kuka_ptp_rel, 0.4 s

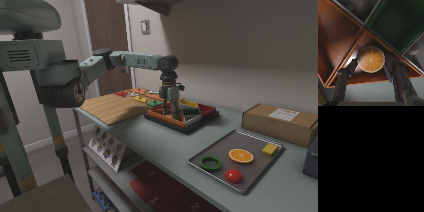R joints -78 103 88 120 78 85 -68, 625 122 31, 0 0 -100, 44 -90 0, 70. Torso joints 620. Base. Camera 471 -673 369, 12 94 -33, 99 -15 -6

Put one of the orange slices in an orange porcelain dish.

PTP_REL {A1 0.03, A2 -0.02, A3 0.06, A4 -0.01, A5 0.03, A6 0.00, A7 0.01}
GRIP(78.2)
